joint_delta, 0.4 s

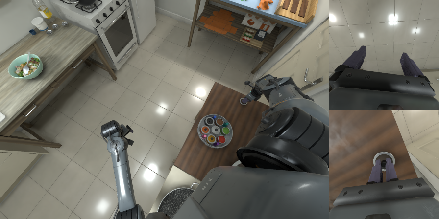R joints -2 62 -67 22 -23 36 -109, 52 -780 25, 0 0 -100, -10 -100 0, 14. L joints 13 -6 -29 82 12 -96 18, 462 33 149, 0 0 -100, 0 100 0, 94. Torso joints 693. Base. Camera 199 -40 940, 25 -26 -93, -72 -69 0

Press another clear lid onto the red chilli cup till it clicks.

R310631674745522412550493 L500501501501500500499500 B500500500
